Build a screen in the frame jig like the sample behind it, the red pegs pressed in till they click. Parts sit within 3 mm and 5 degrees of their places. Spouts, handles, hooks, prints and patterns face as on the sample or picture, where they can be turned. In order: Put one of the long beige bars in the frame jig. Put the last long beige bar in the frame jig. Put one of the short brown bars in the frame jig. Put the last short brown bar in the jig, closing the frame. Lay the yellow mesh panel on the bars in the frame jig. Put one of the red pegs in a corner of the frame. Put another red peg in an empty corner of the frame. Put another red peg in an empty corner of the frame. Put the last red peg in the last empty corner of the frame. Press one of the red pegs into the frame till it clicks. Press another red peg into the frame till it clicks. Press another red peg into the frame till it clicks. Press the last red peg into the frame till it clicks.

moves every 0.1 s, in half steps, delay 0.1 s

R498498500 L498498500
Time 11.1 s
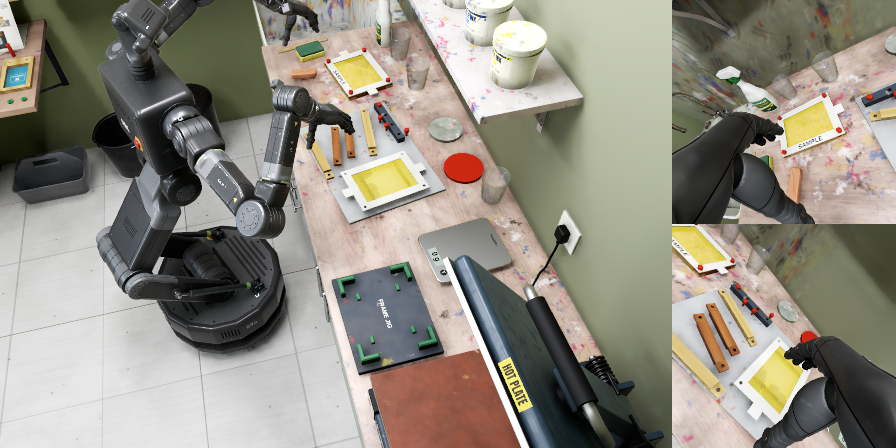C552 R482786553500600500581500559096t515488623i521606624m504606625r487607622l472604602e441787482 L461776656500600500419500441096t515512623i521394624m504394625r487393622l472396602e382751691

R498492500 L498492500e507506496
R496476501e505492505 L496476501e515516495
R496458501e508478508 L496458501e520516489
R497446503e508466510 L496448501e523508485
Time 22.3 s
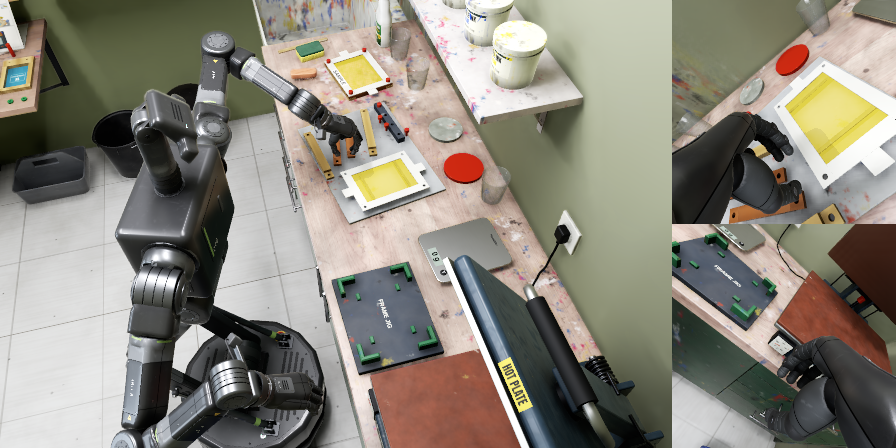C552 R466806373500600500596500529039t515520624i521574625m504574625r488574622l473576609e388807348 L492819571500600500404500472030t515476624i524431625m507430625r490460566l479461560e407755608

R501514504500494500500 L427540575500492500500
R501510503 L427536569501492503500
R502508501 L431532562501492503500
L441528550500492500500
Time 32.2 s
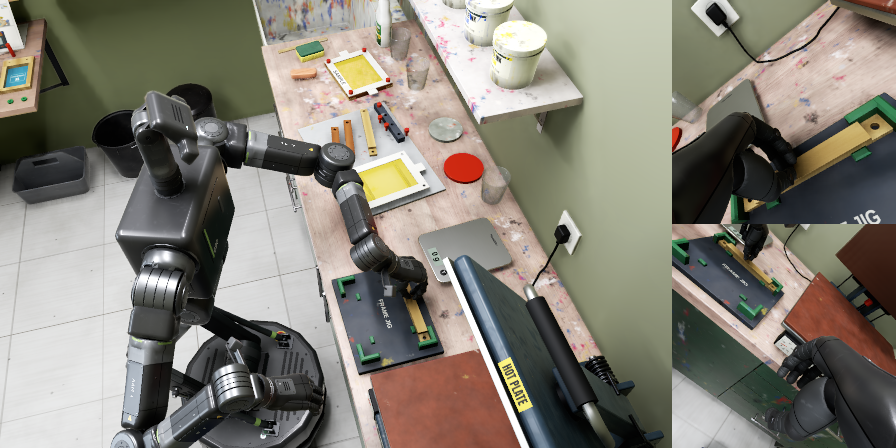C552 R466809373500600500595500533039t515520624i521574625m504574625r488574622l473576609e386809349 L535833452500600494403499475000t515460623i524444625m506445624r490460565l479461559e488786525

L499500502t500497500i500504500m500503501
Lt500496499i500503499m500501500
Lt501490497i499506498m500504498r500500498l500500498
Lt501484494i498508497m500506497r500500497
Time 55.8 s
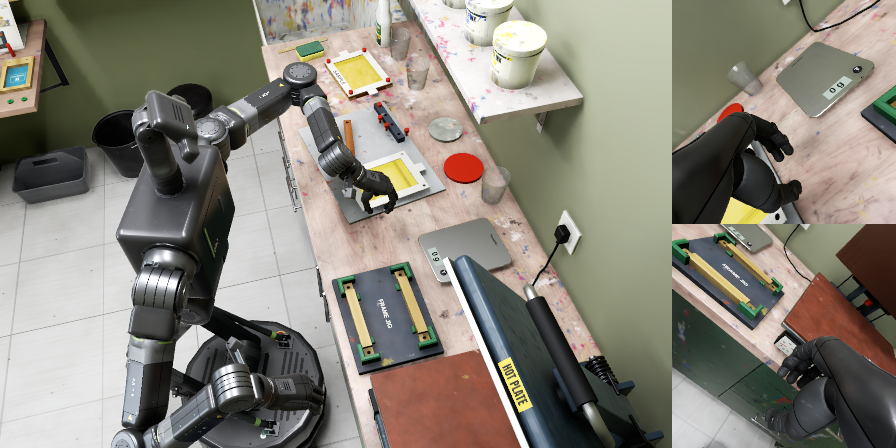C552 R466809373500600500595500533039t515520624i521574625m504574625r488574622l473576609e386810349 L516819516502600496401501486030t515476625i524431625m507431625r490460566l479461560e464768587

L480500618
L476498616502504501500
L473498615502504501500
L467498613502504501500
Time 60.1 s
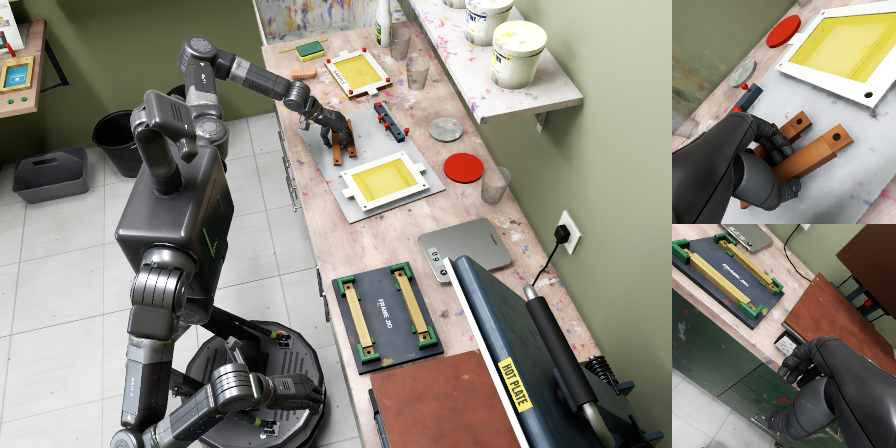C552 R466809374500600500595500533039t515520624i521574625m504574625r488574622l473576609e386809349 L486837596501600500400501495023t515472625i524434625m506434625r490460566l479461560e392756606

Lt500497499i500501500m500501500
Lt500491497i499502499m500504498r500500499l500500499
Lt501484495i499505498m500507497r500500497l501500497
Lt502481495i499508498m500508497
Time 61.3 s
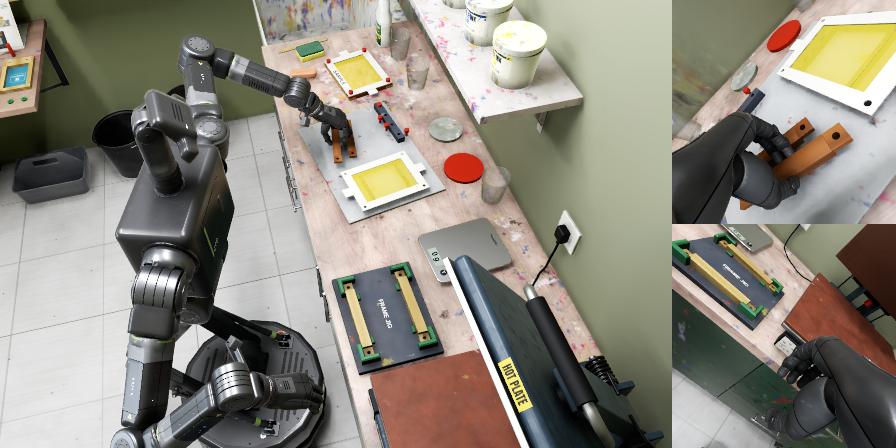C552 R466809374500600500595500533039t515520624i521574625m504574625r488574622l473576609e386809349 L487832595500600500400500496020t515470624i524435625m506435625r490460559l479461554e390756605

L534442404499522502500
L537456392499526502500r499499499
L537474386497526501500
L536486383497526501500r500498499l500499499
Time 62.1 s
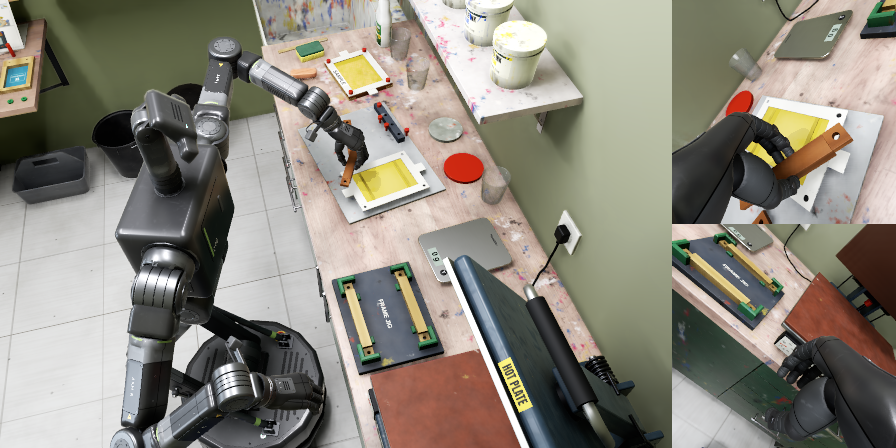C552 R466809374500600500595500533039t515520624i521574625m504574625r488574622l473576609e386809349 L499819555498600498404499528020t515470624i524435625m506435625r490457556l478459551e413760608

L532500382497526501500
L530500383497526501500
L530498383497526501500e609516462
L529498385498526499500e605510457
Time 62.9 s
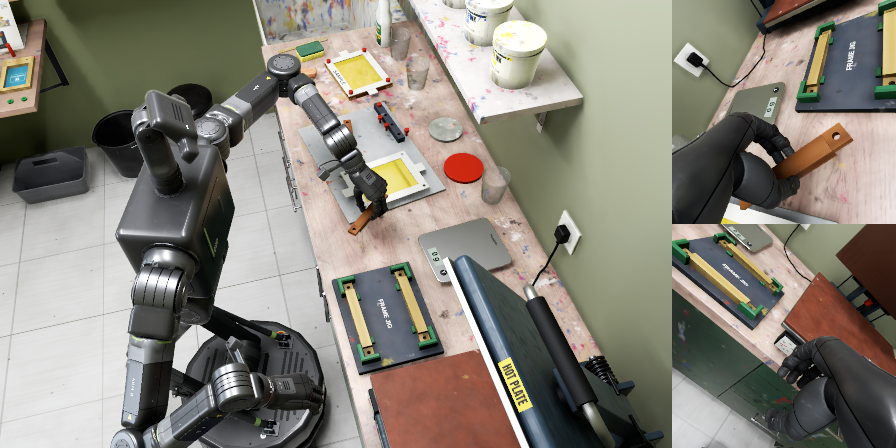C552 R466809373500600500595500533039t515520624i521574625m504574625r488574622l473576609e386809349 L510819508497600497420499560020t515470624i524435625m506435625r490457556l478459551e455767594

L524498384497526501500e586506419
L522498383498526499500e579502414
L522498383498526499500e572504410
L520498382498526499500e565508405
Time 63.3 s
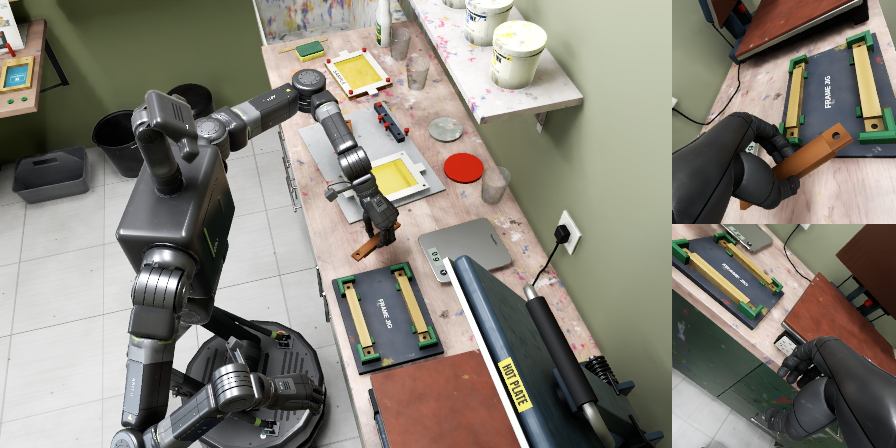C552 R466809373500600500595500533039t515520624i521574625m504574625r488574622l473576609e386809349 L515819485495600497432499574020t515470624i524435625m506435625r490457556l478459551e472769578

L521498385498526499500e557508403
L520498382498526499500e550506399
L518500382497526501500e544506392
L517504385497524501500e536506390
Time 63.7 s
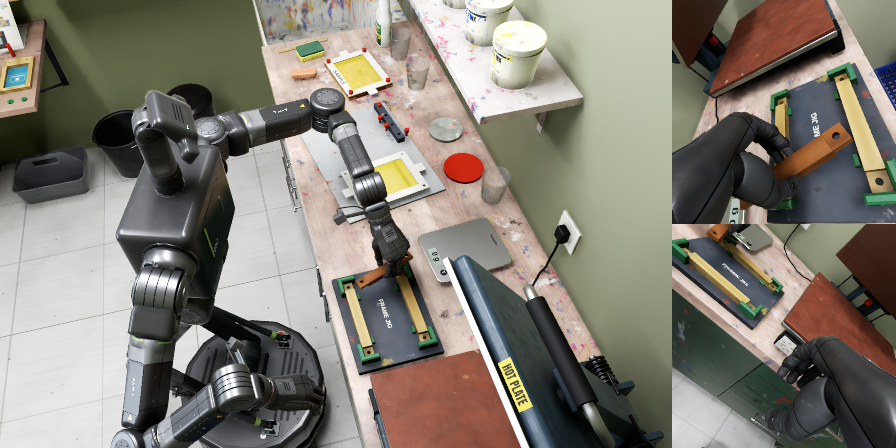C552 R466809373500600500595500533039t515520624i521574625m504574625r488574622l473576609e386809349 L519819461494600497447499585020t515470624i524435625m506435625r490457556l478459551e484770558

L517510385498524499500
L514516387496524499500
L513520389496524499500
L512524399498522499500
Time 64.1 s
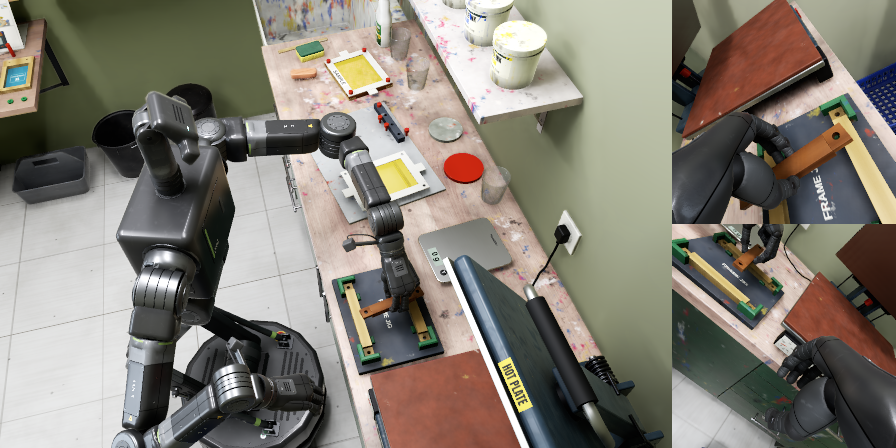C552 R466809373500600500595500533039t515520624i521574625m504574625r488574622l473576609e386810349 L522821438493600497462500593020t515470624i524435625m506435625r490457556l478459551e490772535

L509522421498518499500
L505522445498512499500
L504518470498508499500
L499514489
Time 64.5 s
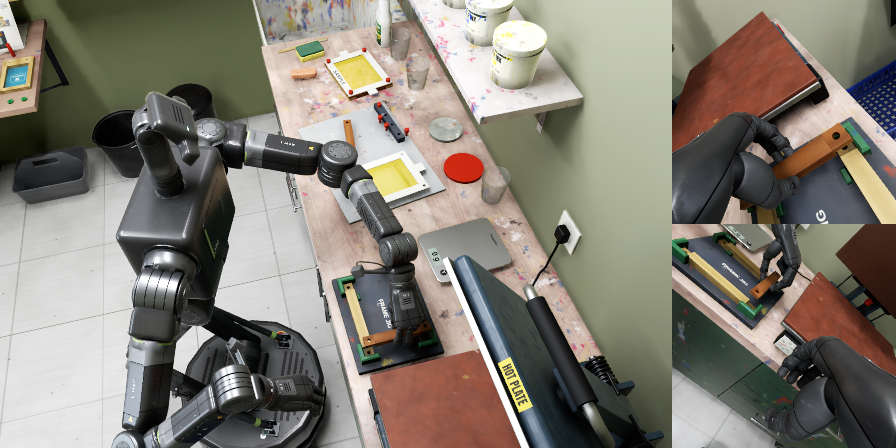C552 R466809373500600500595500533039t515520624i521574625m504574625r488574622l473576609e387809349 L524826420492600497474500597020t515470624i524435625m506435625r490457556l478459551e489777516

L500506500
hold
L499498502
hold
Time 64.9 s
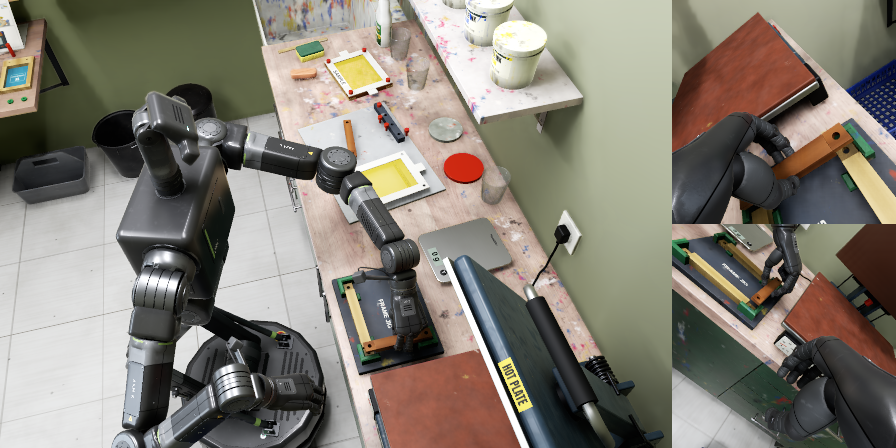C552 R466809373500600500595500533039t515520624i521574625m504574625r488574622l473576609e387809349 L524828419492600497476501597020t515470624i524435625m506435625r490457556l478459551e489778513

hold
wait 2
L498498506
L496498507
hold
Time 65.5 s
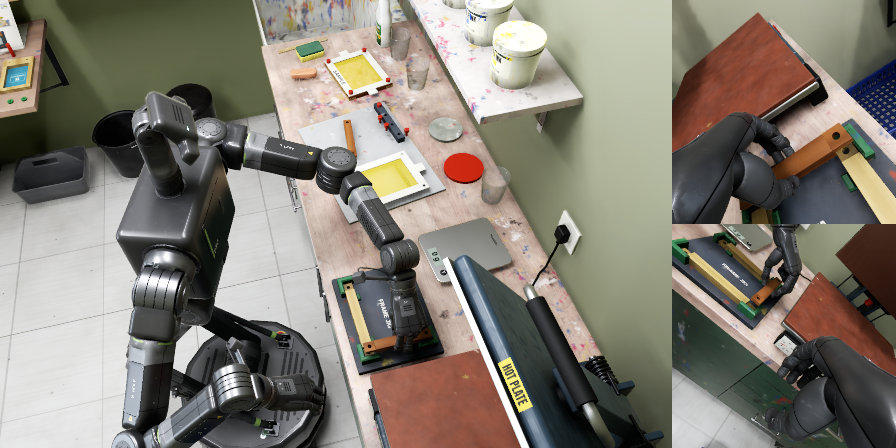C552 R466809373500600500595500533039t515520624i521574625m504574625r488574622l473576609e387809349 L524828419492600497476501597020t515470624i524435625m506435625r490457556l478459551e489778514

hold
hold
L499498502499502502500
L499500502
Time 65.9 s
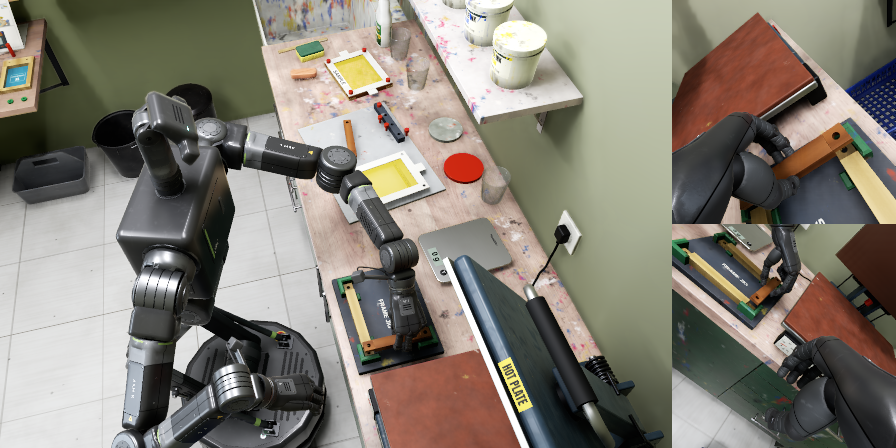C552 R466809373500600500595500533039t515520624i521574625m504574625r488574622l473576609e387810349 L524828419492600497476501597020t515470624i524435625m506435625r490457556l478459551e489778514

L499506502497502501500
L499514502
L499518502
L499516502
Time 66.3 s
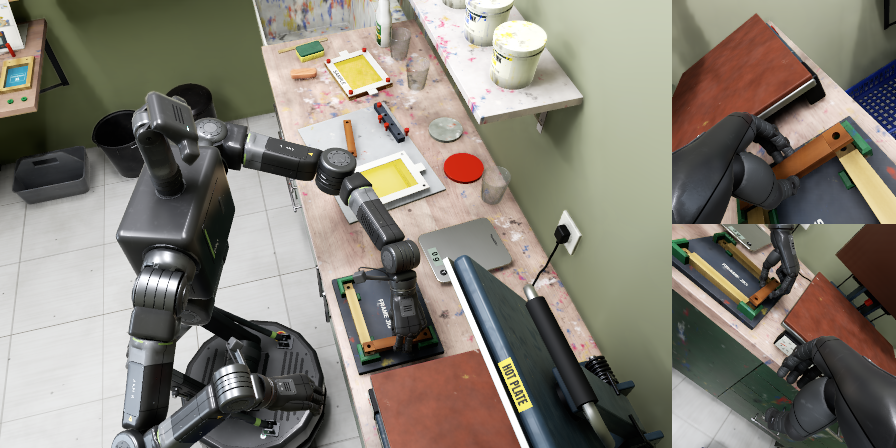C552 R466809373500600500595500533039t515520624i521574625m504574625r488574622l473576609e387810349 L524830419491600496477502597020t515470624i524435625m506435625r490457556l478459551e489780514

L501510503
L501506503e502492494
L499506502502500494500e501494498
L497506501504500489500e501494503
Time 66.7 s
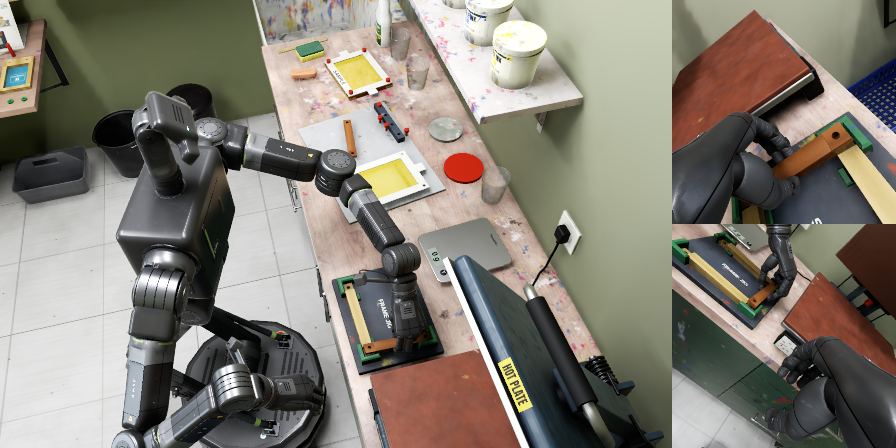C552 R466809373500600500595500533039t515520624i521574625m504574625r488574622l473576609e387809349 L524833419491600496477502597020t515470624i524435625m506435625r490457556l478459551e488781513

L496510501504500487500
L496510501501502490500
L496506501500500494500
hold
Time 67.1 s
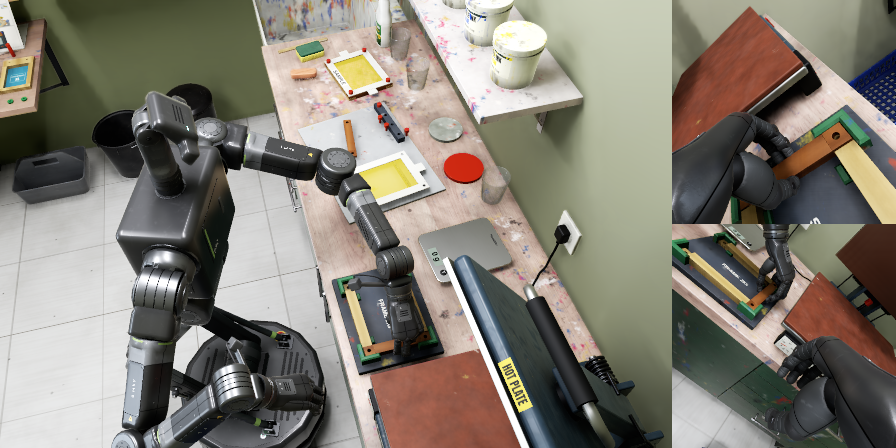C552 R466809373500600500595500533039t515520624i521574625m504574625r488574622l473576609e386810349 L524835419498600498478501597020t515471624i524435625m506436625r490457556l478459551e488780514

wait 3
Lt501487496i499506498m500506498
Lt500496499i500502499m500502499
Lt500501500i500499500m500499500
Lt500501500i500499500
Lt500501500i500498500m500498500
Lt500502500i500497500m500497500
Lt500503500i500497500m500497500
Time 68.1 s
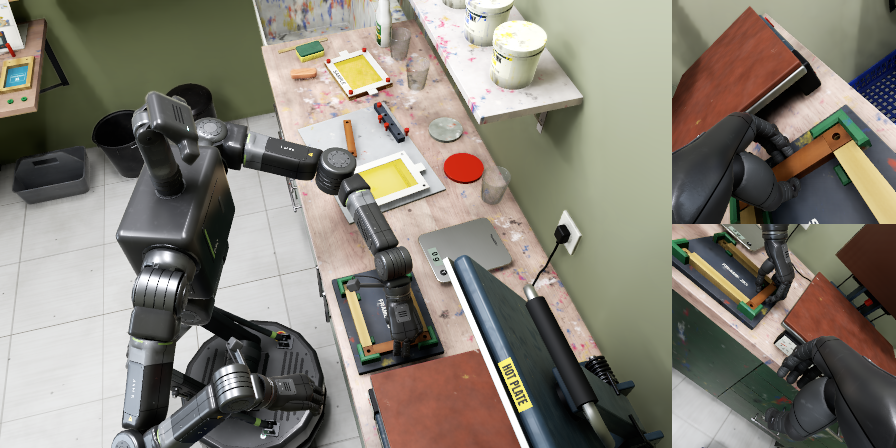C552 R466809373500600500595500533039t515520624i521574625m504574625r488574622l473576609e386809349 L524835419499600498477501597024t515473625i524434625m506434625r490457556l478459551e488780514

hold
Lr500500503l500500502
Lr500501504l500501503
Lr500502507l501502506
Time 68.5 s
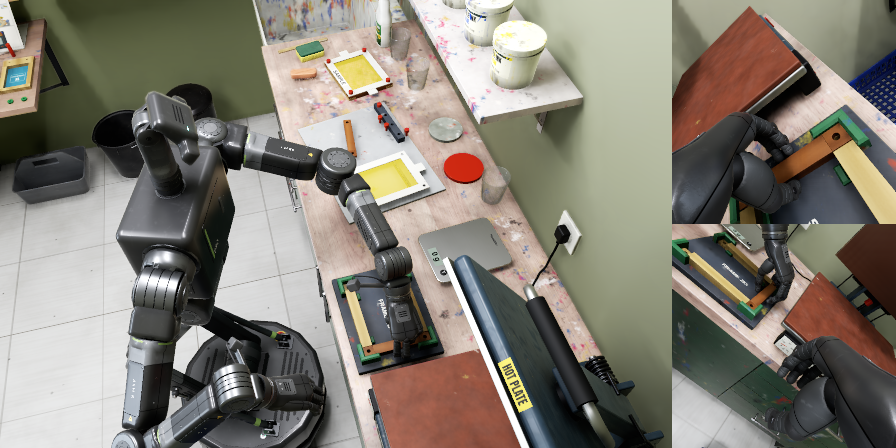C552 R466809373500600500595500533039t515520624i521574625m504574625r488574622l473576609e386809349 L524835419499600498478502597029t515476625i524431625m506431625r490457557l478459551e488780514

L499494504l500501504
L499492504r499500503l500500502
L499486502r500500502l500500502
L499482502r500500502
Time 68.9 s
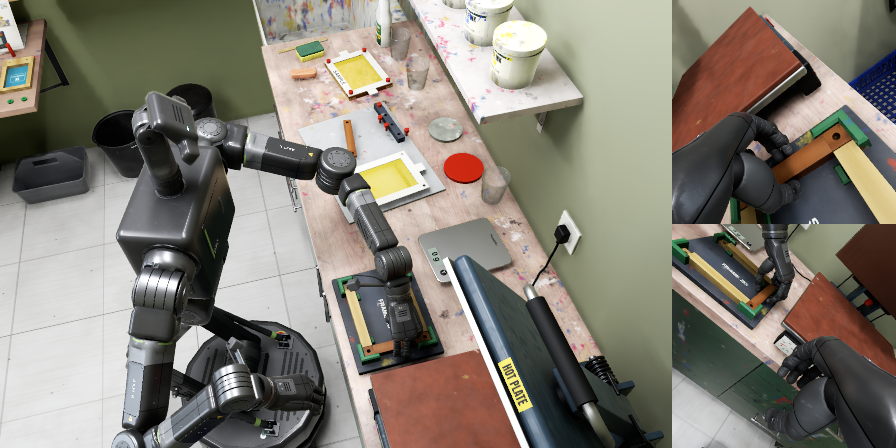C552 R466809373500600500595500533039t515520624i521574625m504574625r488574622l473576609e387809349 L524835419499600498477502597030t515476625i524431625m506431625r490459563l478460557e489780515

L499478504
L498476508r500501501l501500501
L494466523500496500500r500501501
L494456544500490500500l500500501
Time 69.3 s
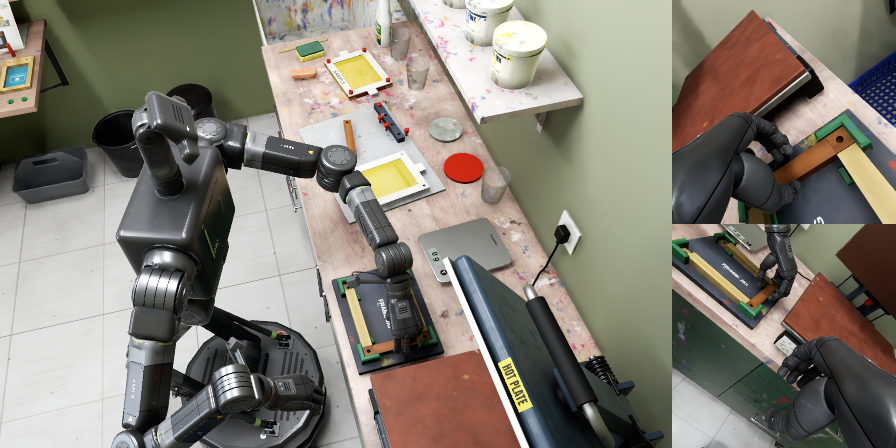C552 R466809373500600500595500533039t515520624i521574625m504574625r488574622l473576609e387809349 L524832419499600498477502597030t515476625i524431625m506431625r490459565l478461558e489778516

L490450575500484500500e509466581
L485452598500480500500e505462601
L482460612500476500500
L482472614501476503500
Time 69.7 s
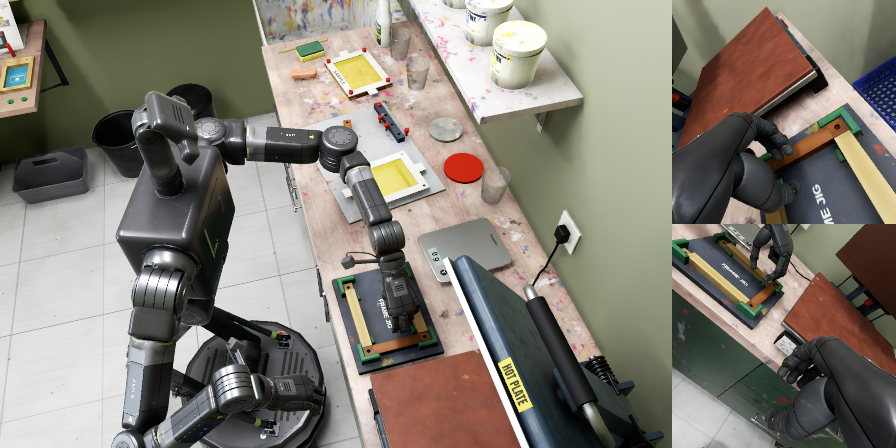C552 R466809373500600500595500533039t515520624i521574625m504574625r488574622l473576609e386809349 L522824429500600498470502595030t515476625i524431625m506431625r490460566l478461559e491772531

L482486614501476503500
L482492612501476503500
L482498614502476501500e464490602
L483498616502474501500e456492601
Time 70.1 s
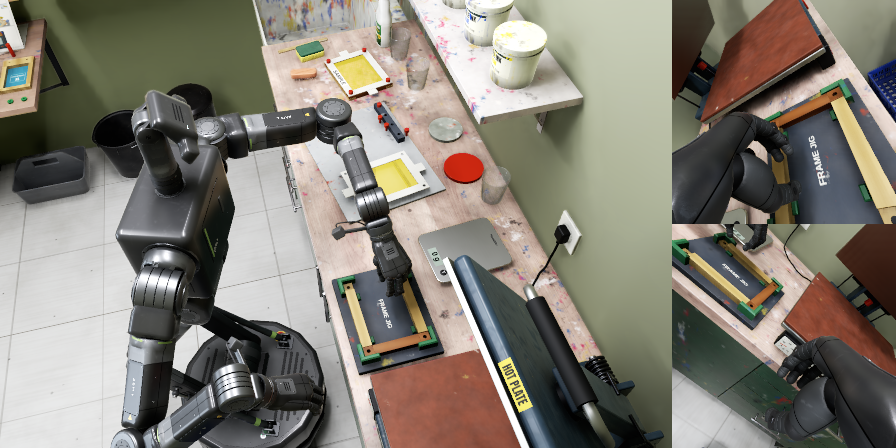C552 R466809373500600500595500533039t515520624i521574625m504574625r488574622l473576609e386809350 L519819454500600498453501588030t515476625i524431625m506431625r490460566l478461559e487770552

L483500616500474500500e449494597
L483498615499476502500e445492589
L483502615501476503500
L484498613502476501500
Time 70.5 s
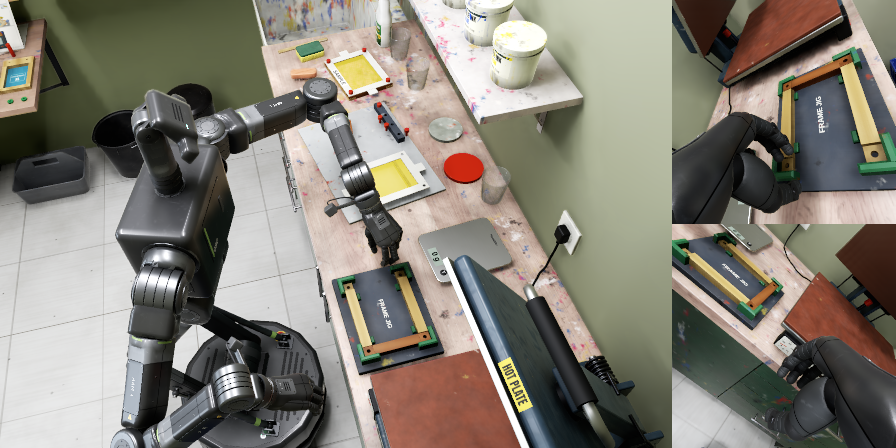C552 R466809373500600500595500533039t515520624i521574625m504574625r488574622l473576609e386809350 L515819477500600498438501578030t515476625i524431625m506431625r490460566l478461559e477768572

L484498613500476500500
L483500615500476500500
L483500615502476501500
L484498613502474501500
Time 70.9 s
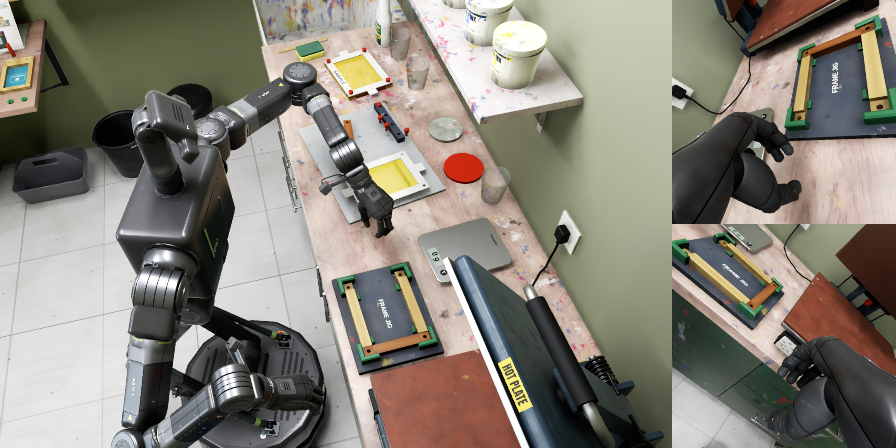C552 R466809373500600500595500533039t515520624i521574625m504574625r488574622l473576609e386810349 L512819499500600498426501567030t515476625i524431625m506431625r490460566l478461559e462768589

L484498613502474501500
L483500615499476502500
L484500613499476502500
L485500611502476501500
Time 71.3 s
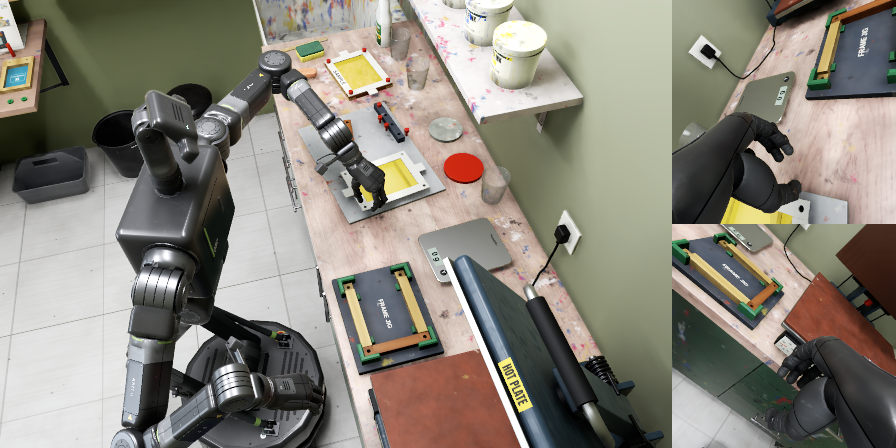C552 R466809373500600500595500533039t515520624i521574625m504574625r488574622l473576609e386810349 L509819522500600499415501553030t515476625i524431625m506431625r490460566l478461559e443766600

L484500613502474501500
L485500611502476501500
L485498615500476500500
L486498613500476500500
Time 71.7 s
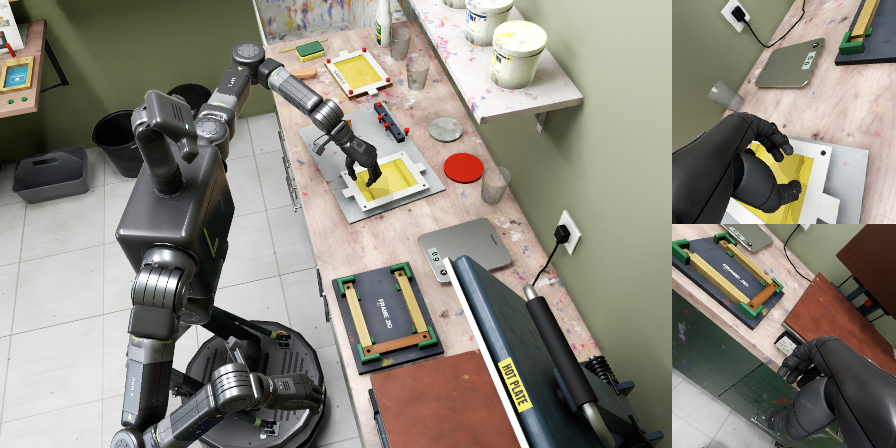C552 R466809374500600500595500533039t515520624i521574625m504574625r488574622l473576609e386810349 L505819544500600499408500538030t515476625i524431625m506431625r490460566l478461559e425763606

L485500615502474501500e424490509
L484502613502474501500
L486504613500474500500
L485510609500476500500
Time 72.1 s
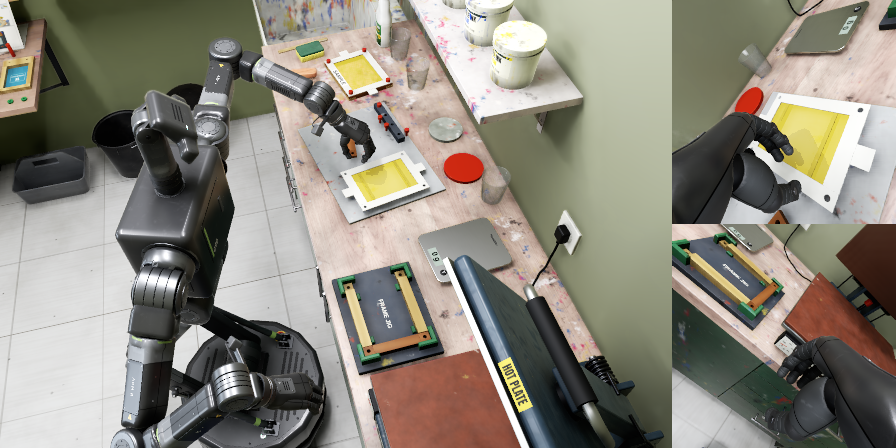C552 R466809374500600500595500533039t515520624i521574625m504574625r488574622l473576609e386810349 L502819567500600500402501522030t515476625i524431625m506431625r490460566l478461559e409760608

L487520609502476501500
L487528609501476503500e467500498
L487534603501476503500
L489534591500480500500
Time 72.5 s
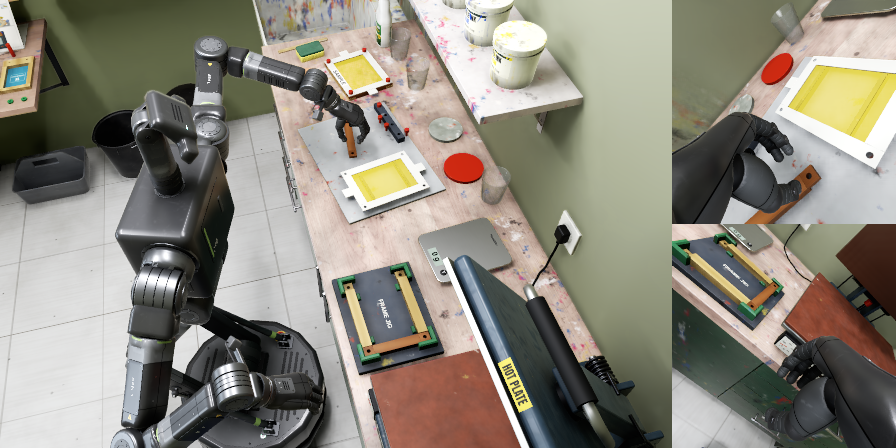C552 R466809374500600500595500533039t515520624i521574625m504574625r488574622l473576609e386810349 L499823589500600500400500505030t515476625i524431625m506431625r490460566l478461559e400758607

L491534565502486501500
L495530542502490501500
L498524520
L500516506
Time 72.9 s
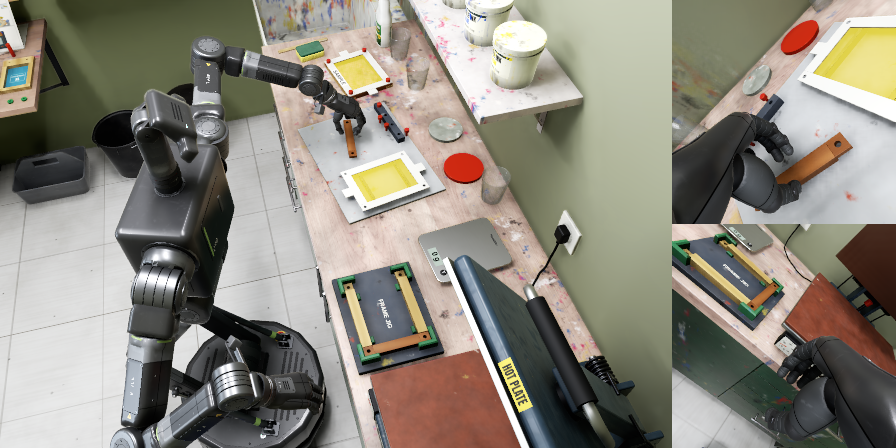C552 R466809374500600500595500533039t515520624i521574625m504574625r488574622l473576609e386809349 L497829603500600500400500494030t515476625i524431625m506431625r490460566l478461559e398758607

L503506499501500498500
hold
hold
hold
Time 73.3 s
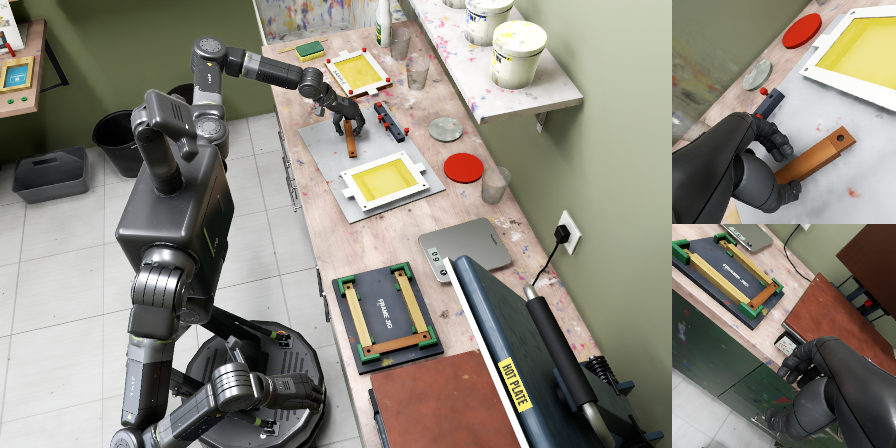C552 R466809374500600500595500533039t515520624i521574625m504574625r488574622l473576609e386809349 L496832605500600500400500493030t515476625i524431625m506431625r490460566l478461559e399758607

hold
hold
L506500496
hold
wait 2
